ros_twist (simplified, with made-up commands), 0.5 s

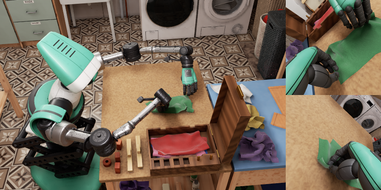R 588 43 29, 2 1 -100, -22 98 0, 0, tips 14 46 123, 22 56 125, 3 47 124, -12 47 122, -28 49 110. L 712 179 44, 4 0 -100, -22 98 0, 2, tips 16 -40 123, 21 -56 124, 4 -58 125, -12 -59 122, -28 -61 109. Base. Camera 746 -1007 1171, -16 70 -70, 98 18 -4

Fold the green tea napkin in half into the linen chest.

right_twist: {linear: {x: 0.000, y: 0.000, z: 0.000}, angular: {x: 0.00, y: 0.00, z: 0.00}}
right_gripper: {position: 0.000}
right_thumb: {thumb_x: 0.000, thumb_y: 0.000, thumb_z: 0.000}
right_index: {index_x: 0.000, index_y: 0.000, index_z: 0.000}
right_middle: {middle_x: 0.000, middle_y: 0.000, middle_z: 0.000}
right_ring: {ring_x: 0.000, ring_y: 0.000, ring_z: 0.000}
right_little: {little_x: 0.000, little_y: 0.000, little_z: 0.000}
left_twist: {linear: {x: -0.004, y: 0.009, z: -0.050}, angular: {x: 0.00, y: 0.00, z: 0.00}}
left_gripper: {position: 0.008}
left_thumb: {thumb_x: -0.001, thumb_y: 0.003, thumb_z: 0.002}
left_index: {index_x: -0.002, index_y: 0.001, index_z: 0.001}
left_middle: {middle_x: 0.000, middle_y: 0.003, middle_z: 0.002}
left_ring: {ring_x: 0.000, ring_y: 0.000, ring_z: 0.000}
left_little: {little_x: 0.000, little_y: 0.000, little_z: 0.000}
cmd_vel: {linear: {x: 0.000, y: 0.000}, angular: {z: 0.000}}
